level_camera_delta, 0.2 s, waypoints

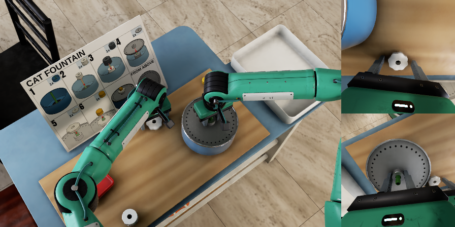R 124 1137 518, 1 100 0, -90 0 -44, 33. L -62 1221 549, 0 100 0, -90 0 -44, 78. Base. Camera 2045, 0 90 43, 100 0 0

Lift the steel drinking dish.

R500500501499500500468 L501500500500500500501 B500500500
